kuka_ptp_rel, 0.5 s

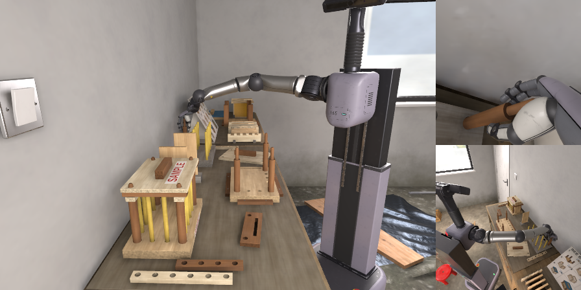R joints 116 72 36 47 86 49 -125, 443 -684 144, 0 0 -100, 31 -95 0, 33, tips 13 16 105, 20 63 106, 5 62 106, -9 34 55. Torso joints 807. Base. Camera 1240 573 483, -61 -74 -28, -77 64 -2

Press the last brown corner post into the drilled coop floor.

PTP_REL {A1 -0.89, A2 -0.23, A3 0.01, A4 -0.43, A5 0.62, A6 -0.59, A7 -0.05}
GRIP(31.7)
SET_thumb({thumb_x -0.1, thumb_y 2.8, thumb_z -0.1})
SET_index({index_x 0.0, index_y -3.5, index_z 0.0})
SET_middle({middle_x 0.0, middle_y -2.5, middle_z 0.0})
